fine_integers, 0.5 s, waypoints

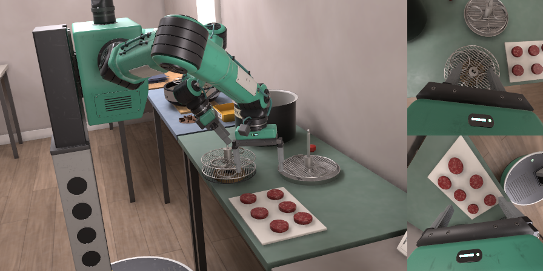R 396 -429 145, 4 -5 -100, -87 49 -6, 110. L 390 -154 147, 55 -13 -82, -24 -97 -1, 60. Base. Camera -40 -1515 677, 23 91 -34, 96 -28 -8
39594,-42889,14546,-15761,27026,-995,11000,39021,-15417,14718,29184,-3636,9093,6015,0,0,0

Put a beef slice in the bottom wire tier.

39517,-47323,12643,-14288,27849,-1161,11000,39046,-15388,14711,29172,-3624,9114,6015,-14,-7,-4
